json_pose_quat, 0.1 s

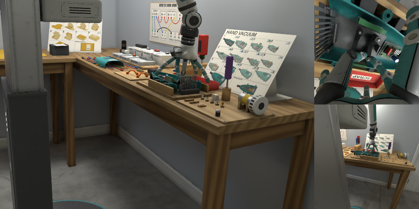R 547 -43 909, -6 11 -99, 51 86 6, 79, tips 0 -11 145, 110 -36 130, 8 12 148, -69 95 130, -111 -36 129. Base. Camera -221 -1229 1179, 46 84 -27, 88 -47 4
{"arm": {"position": [0.547, -0.043, 0.909], "rotation": [0.043, -0.260, -0.964, -0.045], "gripper": 0.079, "thumb": [0.000, -0.011, 0.145], "index": [0.110, -0.036, 0.130], "middle": [0.008, 0.012, 0.148], "ring": [-0.069, 0.095, 0.130], "little": [-0.111, -0.036, 0.129]}, "base": [0.000, 0.000, 0.000]}

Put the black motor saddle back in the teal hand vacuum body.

{"arm": {"position": [0.547, -0.043, 0.906], "rotation": [0.042, -0.260, -0.964, -0.045], "gripper": 0.064, "thumb": [0.000, -0.008, 0.144], "index": [0.112, -0.036, 0.129], "middle": [0.005, 0.006, 0.145], "ring": [-0.069, 0.095, 0.129], "little": [-0.112, -0.037, 0.129]}}
